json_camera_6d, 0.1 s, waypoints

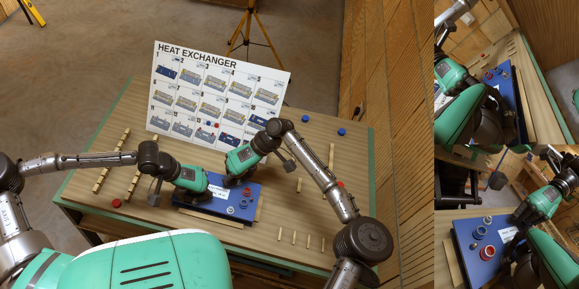R 62 111 960, -4 59 80, -93 26 -24, 4, tips 16 34 106, 19 61 108, 7 45 62, -10 43 56, -22 42 51. L -64 156 922, -3 58 81, -100 0 -4, 2, tips 22 -35 107, 19 -59 109, 7 -45 62, -10 -43 55, -22 -42 50. Base. Camera 907, 4 -59 -81
{"right": {"position": [0.062, 0.111, 0.960], "rotation": [0.353, 0.761, -0.544, -0.935, 0.260, -0.241], "gripper": 0.004, "thumb": [0.016, 0.034, 0.106], "index": [0.019, 0.061, 0.108], "middle": [0.007, 0.045, 0.062], "ring": [-0.010, 0.043, 0.056], "little": [-0.022, 0.042, 0.051]}, "left": {"position": [-0.064, 0.156, 0.922], "rotation": [0.026, 0.812, -0.583, -0.999, 0.004, -0.039], "gripper": 0.002, "thumb": [0.022, -0.035, 0.107], "index": [0.019, -0.059, 0.109], "middle": [0.007, -0.045, 0.062], "ring": [-0.010, -0.043, 0.055], "little": [-0.022, -0.042, 0.050]}, "base": [0.000, 0.000, 0.000]}

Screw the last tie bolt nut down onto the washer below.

{"right": {"position": [0.062, 0.111, 0.960], "rotation": [0.344, 0.764, -0.546, -0.938, 0.254, -0.236], "gripper": 0.017, "thumb": [0.016, 0.024, 0.107], "index": [0.017, 0.070, 0.108], "middle": [0.007, 0.044, 0.068], "ring": [-0.010, 0.042, 0.059], "little": [-0.022, 0.041, 0.054]}, "left": {"position": [-0.064, 0.156, 0.921], "rotation": [0.024, 0.811, -0.584, -0.999, 0.002, -0.039], "gripper": 0.000, "thumb": [0.023, -0.052, 0.097], "index": [0.022, -0.041, 0.097], "middle": [0.007, -0.045, 0.062], "ring": [-0.010, -0.044, 0.054], "little": [-0.022, -0.042, 0.051]}, "base": [0.000, 0.000, 0.001]}
